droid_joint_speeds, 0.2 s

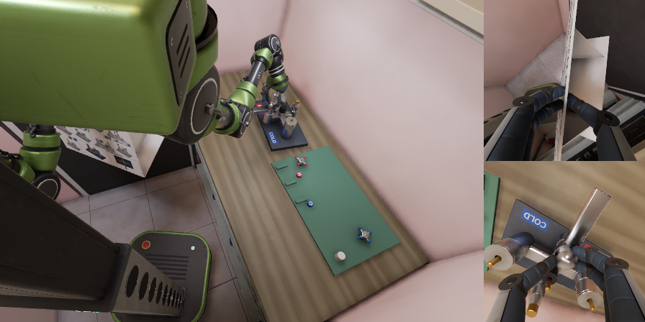R joints 19 36 68 -42 -113 -85, 602 -472 991, 0 0 -100, 61 79 0, 20, tips 0 -18 144, 12 20 146, -12 20 146. L joints -8 -4 142 -5 -103 160, 406 223 1072, -4 29 -96, 94 -32 -13, 0, tips 0 7 144, 12 -6 146, -12 -7 146. Torso joints 702. Base. Camera -175 -321 1671, 56 -4 -82, 5 -100 8

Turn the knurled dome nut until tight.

[0.00, 0.00, 0.00, 0.01, 0.00, -0.01, 0.96, 0.000, 0.000, 0.000, 0.000, 0.000, 0.000, 0.000, 0.000, 0.000, 0.00, 0.00, 0.00, 0.00, 0.00, 0.00, 1.00, 0.000, 0.000, 0.000, 0.000, 0.000, 0.000, 0.000, 0.000, 0.000, 0.000, 0.000, 0.000, 0.00]
